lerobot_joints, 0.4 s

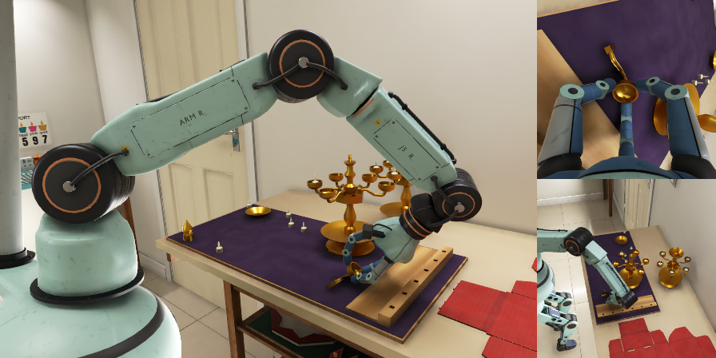R joints 48 54 76 29 84 -95, 352 -283 33, -9 68 -73, 87 41 28, 32, tips 0 -25 145, 20 11 145, -21 12 145. Torso joints 245. Base. Camera -299 -571 418, 76 60 -25, 60 -79 -6
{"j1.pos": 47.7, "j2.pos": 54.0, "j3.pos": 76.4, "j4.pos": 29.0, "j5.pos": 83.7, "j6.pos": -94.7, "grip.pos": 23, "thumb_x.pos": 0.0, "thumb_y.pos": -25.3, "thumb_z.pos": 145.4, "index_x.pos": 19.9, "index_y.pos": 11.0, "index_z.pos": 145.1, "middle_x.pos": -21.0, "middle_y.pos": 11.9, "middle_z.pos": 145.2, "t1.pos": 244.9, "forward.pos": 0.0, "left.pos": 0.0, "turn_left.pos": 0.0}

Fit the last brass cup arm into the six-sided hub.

{"j1.pos": 47.8, "j2.pos": 52.3, "j3.pos": 77.0, "j4.pos": 28.8, "j5.pos": 84.8, "j6.pos": -94.2, "grip.pos": 12, "thumb_x.pos": 0.0, "thumb_y.pos": -16.3, "thumb_z.pos": 142.7, "index_x.pos": 9.8, "index_y.pos": 5.9, "index_z.pos": 141.2, "middle_x.pos": -9.7, "middle_y.pos": 5.6, "middle_z.pos": 140.7, "t1.pos": 245.0, "forward.pos": 0.1, "left.pos": -0.1, "turn_left.pos": 0.0}
